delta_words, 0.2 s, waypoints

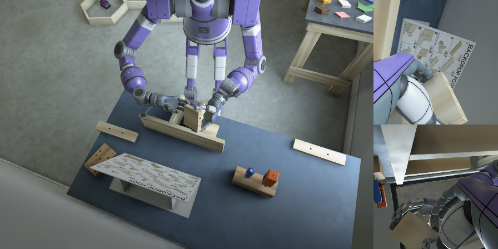R -97 958 500, 63 -46 -63, 75 56 34, 44, tips 15 17 124, 21 76 125, 4 76 126, -13 77 122. L -31 917 438, -77 -47 -43, 9 -75 66, 84, tips 15 2 124, 21 -96 125, 4 -97 125, -12 -97 121. Base. Camera 1194, -7 91 41, 100 8 0

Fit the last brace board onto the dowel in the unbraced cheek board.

R right 10 up 8 near 10 tipaway 0 open 1t500500500i500500500m500500500r500500500 L right 0 close 15t501479501i500515502m500503500r500504500
